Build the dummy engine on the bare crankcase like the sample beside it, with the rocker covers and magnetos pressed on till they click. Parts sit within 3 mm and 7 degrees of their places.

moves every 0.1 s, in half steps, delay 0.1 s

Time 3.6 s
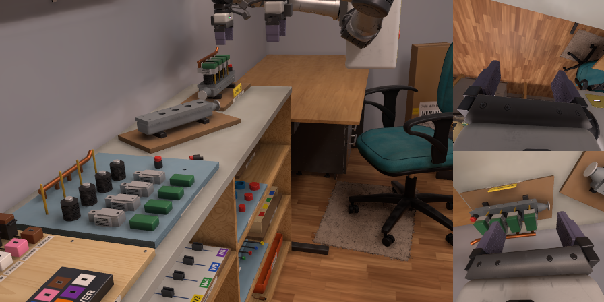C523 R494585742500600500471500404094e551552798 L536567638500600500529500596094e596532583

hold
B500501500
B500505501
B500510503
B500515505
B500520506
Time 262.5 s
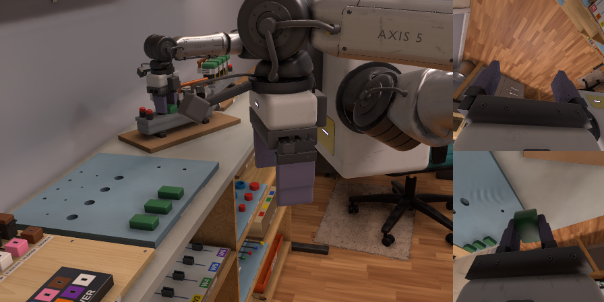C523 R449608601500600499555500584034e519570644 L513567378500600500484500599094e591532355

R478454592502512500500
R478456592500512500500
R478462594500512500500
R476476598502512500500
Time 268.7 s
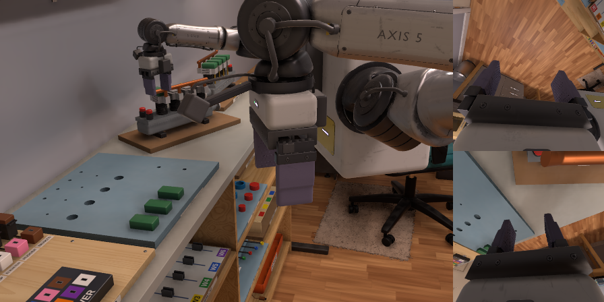C523 R444600612500600501561500579054e517570643 L513567378500600500484500599094e591532355

R517538399498488498500
R515538399500488498500
R515538399500488500500e453532476
R517538399498488500500e451536472
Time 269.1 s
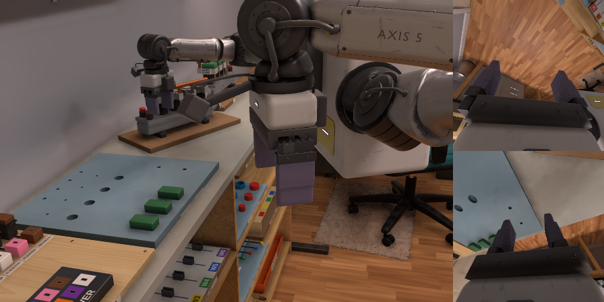C523 R447609590501600501553499585054e510577640 L513567378500600500484500599094e591532355

R516536401498488500500
R517538399500488500500
R515538399500488500500
R515536399500488500500
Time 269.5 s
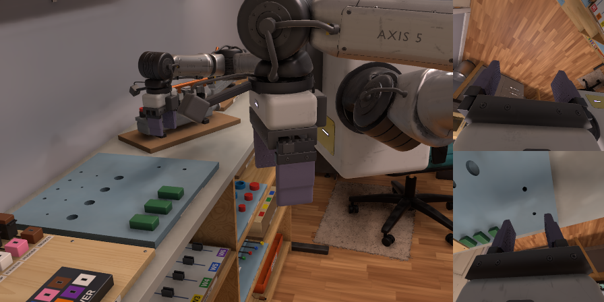C523 R451617567500600500545499589054e498586632 L513567378500600500484500599094e591532355

R517536399500488500500e443542442
R516536401498488500500e443526440
R514534407498490500500e447524439
R513532413500490500500e449516439
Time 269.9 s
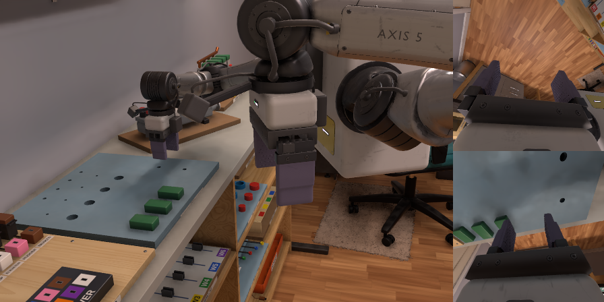C523 R455625545500600500537500593054e485595619 L513567378500600500484500599094e591532355

R511528425500492500500e456508446
R509522441500494500500
R507516459498494500500
R505510472
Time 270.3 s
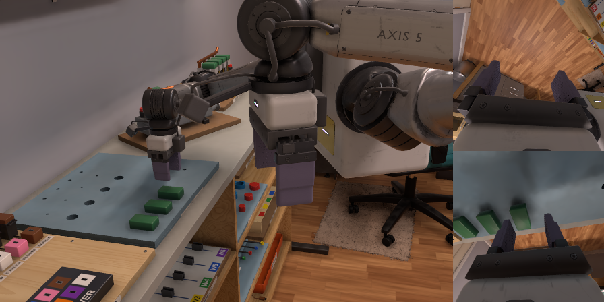C523 R457631529500600501531499595054e476599607 L513567378500600500484500599094e591532355

R502504486500498500500
hold
R500500500
hold
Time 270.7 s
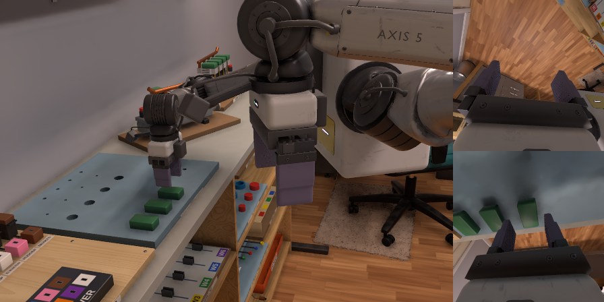C523 R458633525500600500529500596054e474600603 L513567378500600500484500599094e591532355

hold
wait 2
R502512500500500500491
R502524500
R502536500
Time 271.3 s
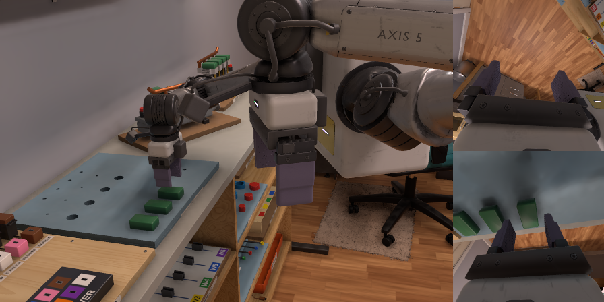C523 R458634525500600500529500596054e474601604 L513567378500600500484500599094e591532355

R500540500
R500534500
R500522500
R500510500
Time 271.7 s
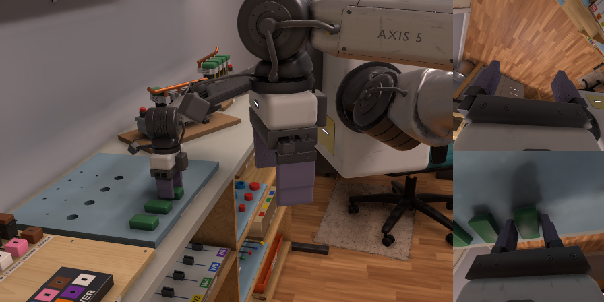C523 R458641525500600500529500596045e476604604 L513567378500600500484500599094e591532355

hold
hold
R500500500500500500460
R500500500500500500460
R500500500500500500460
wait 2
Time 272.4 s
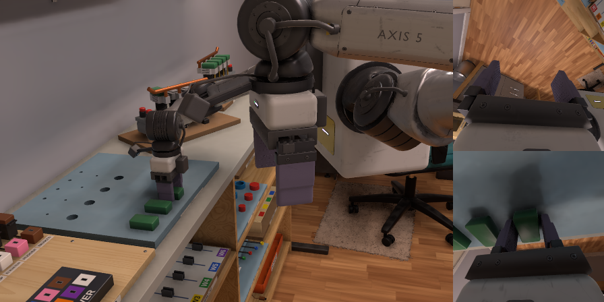C523 R458643525500600500529500596045e477605604 L513567378500600500484500599094e591532355

R500500500500500500462
hold
hold
R500494500
R500480500500502500500
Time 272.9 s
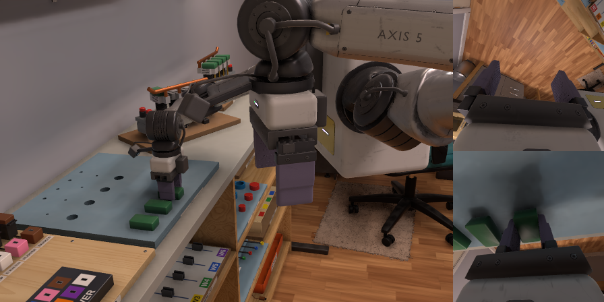C523 R458643525500600500529500596034e477605604 L513567378500600500484500599094e591532355

R498470514500504500500
R495470540500506500500
R494470564500508500500
R496466584500510500500
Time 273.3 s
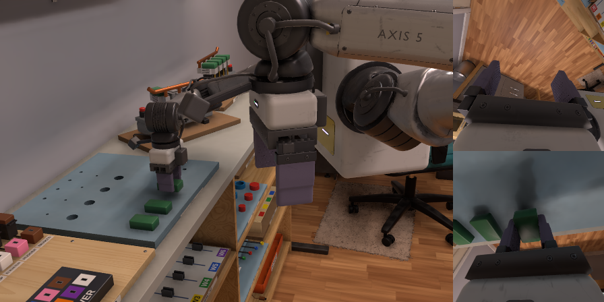C523 R458637529500600500532500595034e477602607 L513567378500600500484500599094e591532355

R494464596500510500500
R493464602500510500500
R491464604500512500500
R493462604500512500500
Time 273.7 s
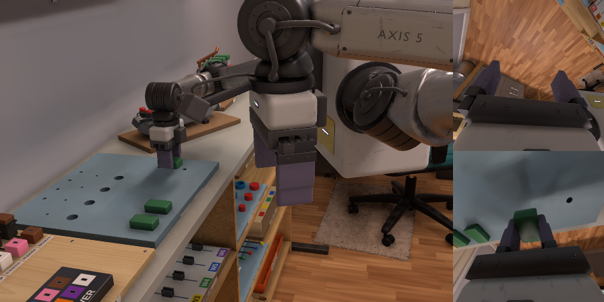C523 R456630549500600500539500592034e489592623 L513567378500600500484500599094e591532355

R493462604500510500500
R493462602500510500500
R491462604500512500500
R491462604500512500500
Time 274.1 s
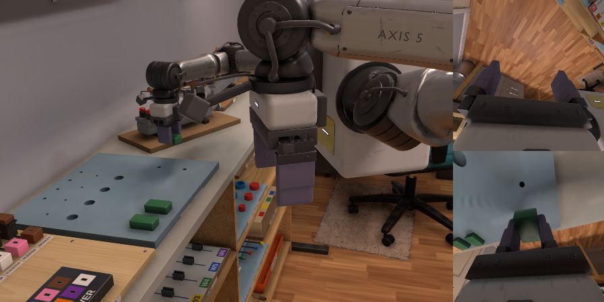C523 R455621572500600499547501589034e504581637 L513567378500600500484500599094e591532355

R493464604502512500500
R493464604502512500500
R491462604500510500500
R491462604500510500500
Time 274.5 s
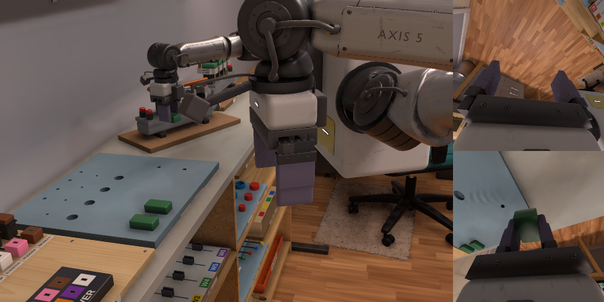C523 R453613595500600500555500584034e518570644 L513567378500600500484500599094e591532355

R493462604502512500500
R493462602502512500500
R493464604500512500500
R493468606500512500500
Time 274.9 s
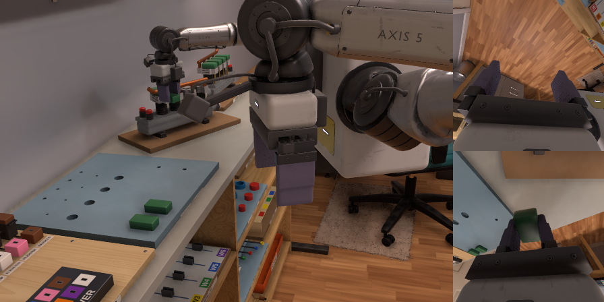C523 R451605617500600500561500579034e527563646 L513567378500600500484500599094e591532355

R493476606500510500500
R491484608502510500500
R491490606502512500500
R492496598502510500500
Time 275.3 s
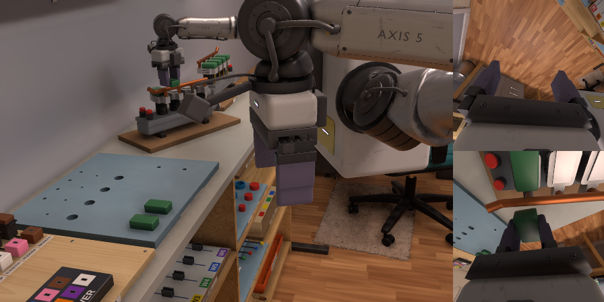C523 R449599641500600499568501574034e530561646 L513567378500600500484500599094e591532355

R494508584502508500500
R496520564502508500500
R495526540502508500500
R496528516
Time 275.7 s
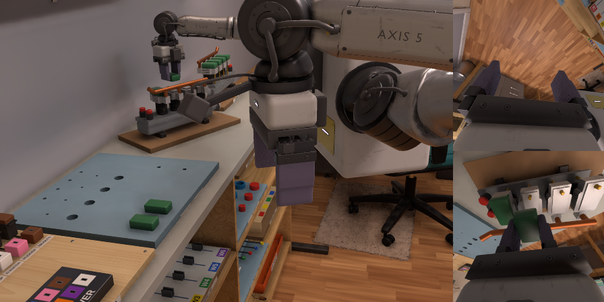C523 R448600660500600499573501569034e528562646 L513567378500600500484500599094e591532355

R500520504500502498500
R500508500
hold
hold
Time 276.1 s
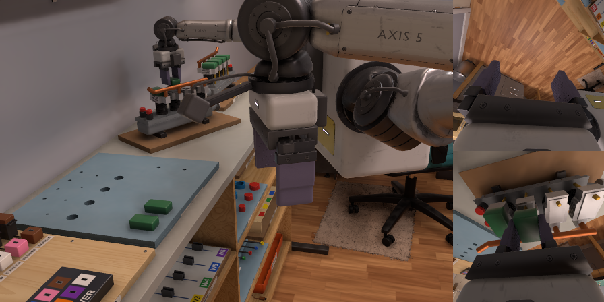C523 R448604662500600500574500567034e527563646 L513567378500600500484500599094e591532355

R500500500
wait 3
R500502500
R500506500
R500510500
R500512500
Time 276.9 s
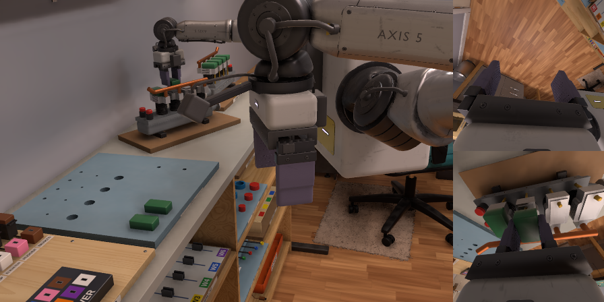C523 R447605662500600500574500567034e527563646 L513567378500600500484500599094e591532355

R500512500
R500510500
R500510500
R500512500
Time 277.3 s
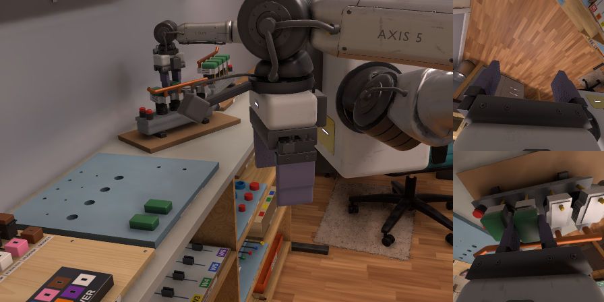C523 R447607662500600500574500567034e527563646 L513567378500600500484500599094e591532355

R500512500
R500510500
R500510500
R500512500
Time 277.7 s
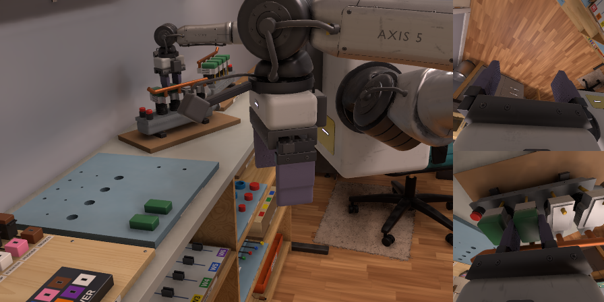C523 R447610662500600500574500567034e527564646 L513567378500600500484500599094e591532355

R500516498
R500522498500500500500
R500526498
R500528498
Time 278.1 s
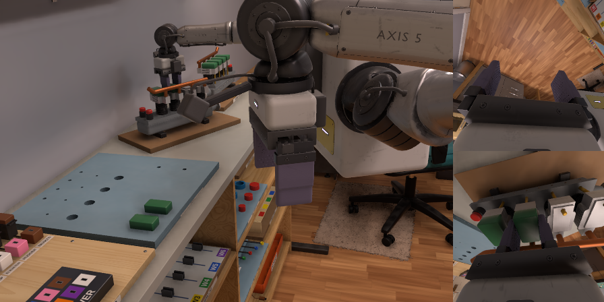C523 R447610662500600499575500567034e527563646 L513567378500600500484500599094e591532355

R500502498
hold
hold
hold
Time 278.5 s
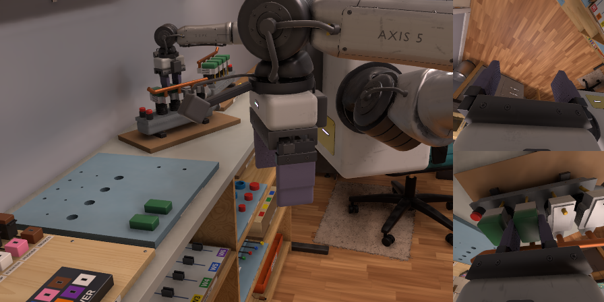C523 R447610662500600500575500567034e527564646 L513567378500600500484500599094e591532355

hold
hold
R500502500500500500510
R500502500500500500509
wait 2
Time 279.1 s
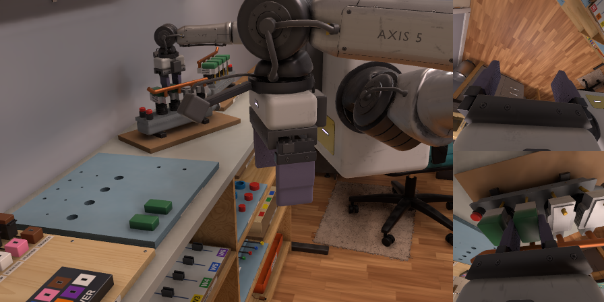C523 R447610662500600500575500567035e527563646 L513567378500600500484500599094e591532355

hold
hold
R500492500
R500480500
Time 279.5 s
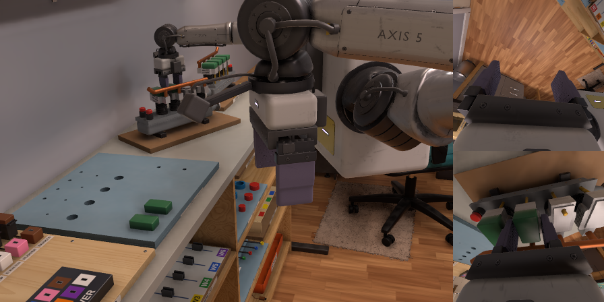C523 R447610662500600500575500567043e527564646 L513567378500600500484500599094e591532355

R500464498500498500511
R501450494500496500500
R501456472500494500500
R502476436500492500500
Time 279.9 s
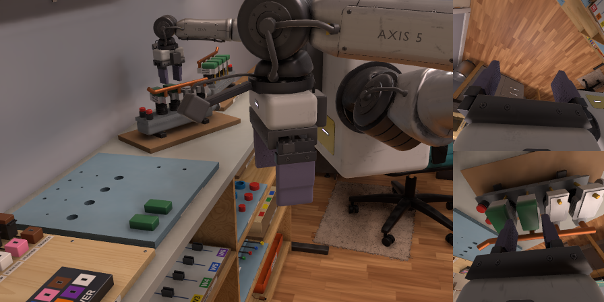C523 R447601661500600500573500568050e527563646 L513567378500600500484500599094e591532355

R501492407500492500500
R503500396500490500500
R503506394500490500500
R503510394498490500500
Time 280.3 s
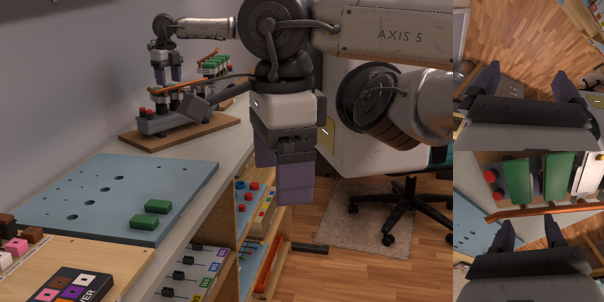C523 R448600641500600501568500573054e529561646 L513567378500600500484500599094e591532355

R503516394498490500500
R503520394498490500500
R501526393498490500500
R501528395500490500500
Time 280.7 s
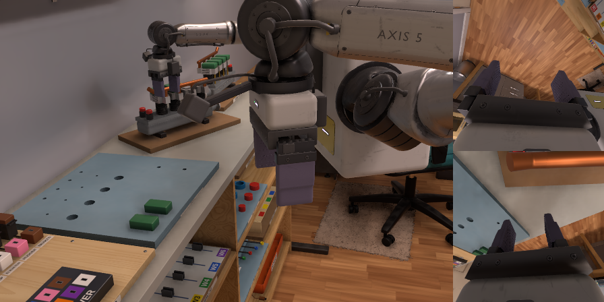C523 R449603618500600500562500578054e526564646 L513567378500600500484500599094e591532355

R503528396500490500500
R503528396498490500500
R503528396498490500500
R503528398500490500500e441542474
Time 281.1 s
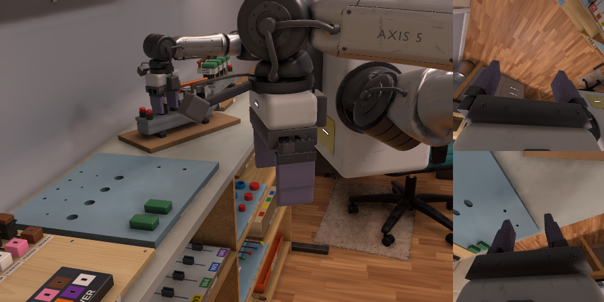C523 R450610592499600500556500583054e514574642 L513567378500600500484500599094e591532355

R503526398500490500500e436542468
R503526398500490500500e432546461
R503528398498490498500e429548453
R503528396498490500500
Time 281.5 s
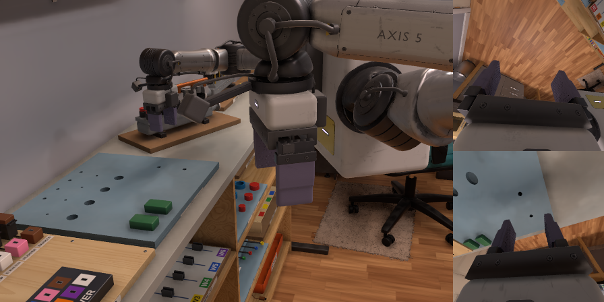C523 R451615572500600500550500587054e503581636 L513567378500600500484500599094e591532355

R503528398500490500500
R503528398500490500500
R503528396500490500500e434526435
R503528396500490500500e434518429
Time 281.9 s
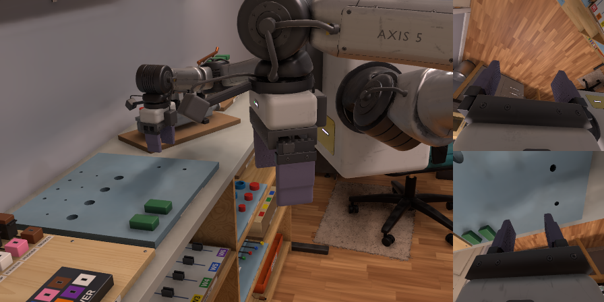C523 R451622549500600500543500590054e488592623 L513567378500600500484500599094e591532355

R500526399498490500500e439514426
R503528398498490500500e443512424
R502526402500490500500e449516423
R503524408500490500500
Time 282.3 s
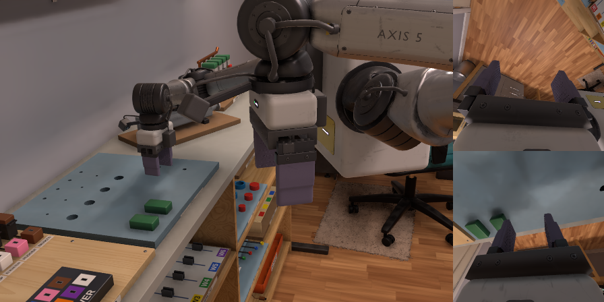C523 R452628526500600500536500593054e474595606 L513567378500600500484500599094e591532355

R504520422500492500500
R502516438498494500500e475506444
R502512454498496500500e480494463
R500508470e485488476
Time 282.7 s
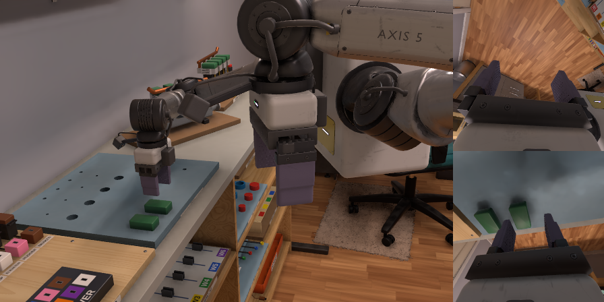C523 R453632510500600500531500595054e466599591 L513567378500600500484500599094e591532355

R500504482500498500500e490490487
hold
hold
hold
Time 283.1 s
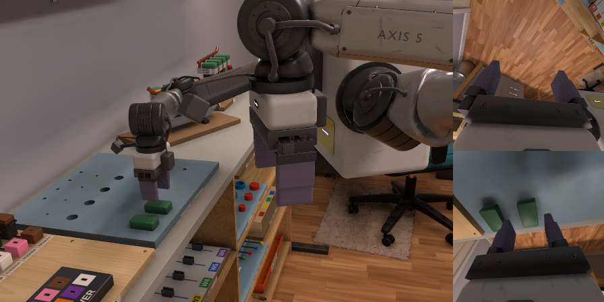C523 R453633507500600500530500595054e464597587 L513567378500600500484500599094e591532355

hold
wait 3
R500512500500500500491
R500526500
R500536500500498500500
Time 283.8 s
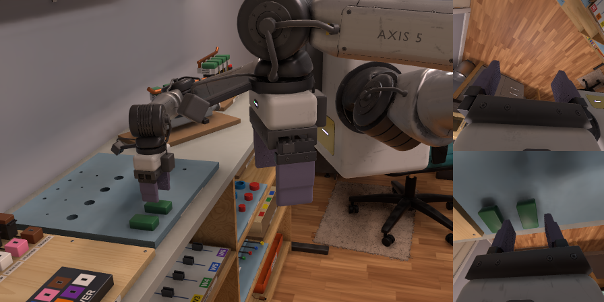C523 R453634507500600500530500596054e464597587 L513567378500600500484500599094e591532355

R500540500
R500534500
R500522500
R500510500
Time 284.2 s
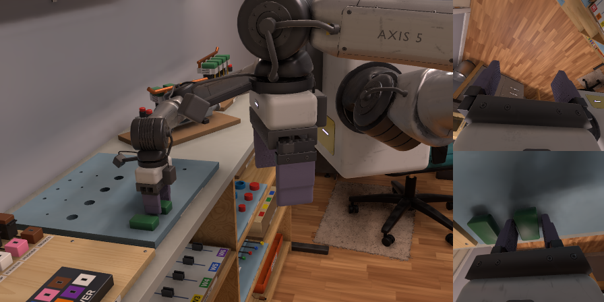C523 R453642507500600500529500596045e466601588 L513567378500600500484500599094e591532355

hold
hold
R500500500500500500460
R500500500500500500460
R500500500500500500460
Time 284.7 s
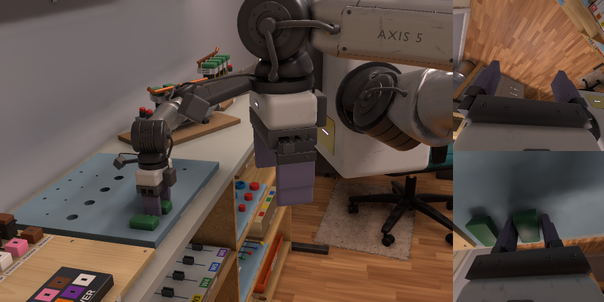C523 R453643507500600500529500596045e466602588 L513567378500600500484500599094e591532355

R500500500500500500460
R500500500500500500465
hold
R500498500
R500488500
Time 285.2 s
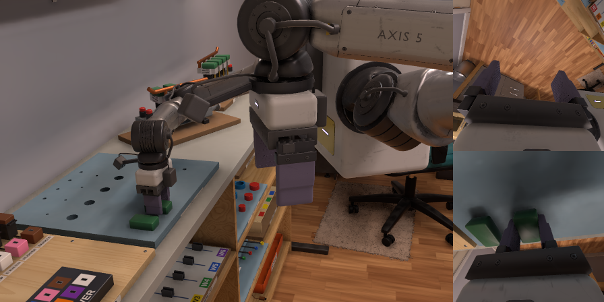C523 R453643507500600500529500596034e466602588 L513567378500600500484500599094e591532355

R500476504500502500500
R499472522500504500500
R500472546500506500500
R503474571500508500500
